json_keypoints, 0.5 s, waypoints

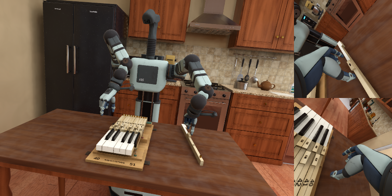R 558 -125 123, -2 1 -100, 90 -42 -2, 43, tips 12 1 105, 13 77 105, 6 36 62, -8 34 56. L 474 298 58, 0 0 -100, 99 14 0, 43, tips 12 -1 104, 13 -77 105, 6 -36 62, -8 -34 55. Base. Camera 1372 159 410, -97 -11 -23, -14 99 10
{"right": {"points": [560.2, -126.2, 243.4, 529.1, -111.6, 124.2, 586.0, -138.3, 122.7], "thumb": [12.5, 1.1, 104.6], "index": [12.7, 77.1, 105.2], "middle": [5.6, 36.1, 62.4], "ring": [-8.0, 33.6, 55.8]}, "left": {"points": [474.9, 298.4, 178.1, 505.4, 302.6, 58.0, 443.4, 293.6, 58.2], "thumb": [12.4, -1.3, 104.4], "index": [12.9, -76.8, 105.5], "middle": [5.6, -36.5, 62.1], "ring": [-8.5, -33.6, 55.1]}, "base": [0.0, 0.0, 0.000]}

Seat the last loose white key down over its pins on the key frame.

{"right": {"points": [557.4, -253.1, 247.7, 534.3, -231.4, 127.8, 580.4, -274.1, 127.7], "thumb": [12.4, 1.2, 104.6], "index": [12.7, 77.3, 105.2], "middle": [5.7, 36.1, 61.7], "ring": [-8.0, 33.1, 55.0]}, "left": {"points": [474.7, 298.8, 178.0, 505.8, 303.3, 57.9, 443.1, 293.4, 58.1], "thumb": [13.2, -1.0, 104.4], "index": [13.0, -77.0, 105.4], "middle": [5.6, -36.5, 61.7], "ring": [-8.5, -33.2, 55.6]}, "base": [0.1, -0.1, 0.000]}
